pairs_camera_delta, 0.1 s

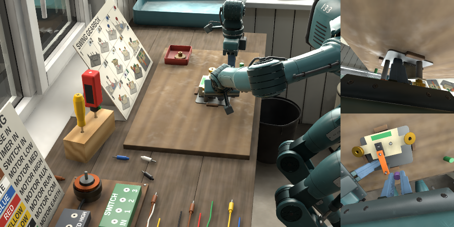R 207 -153 1840, 3 84 54, 22 -53 82, 15. L 170 -56 1829, 6 26 96, -100 0 6, 0. Base. Camera 973, -2 -84 -54

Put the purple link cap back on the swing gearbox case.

R: position x=-11 y=+11 z=-20 rotation rx=-0.2 ry=-0.1 rz=+0.2 grip=-15 | L: position x=+1 y=+7 z=+4 rotation rx=-0.7 ry=+0.2 rz=-0.3 | base forward=+0 left=+0 turn_left=+0.0
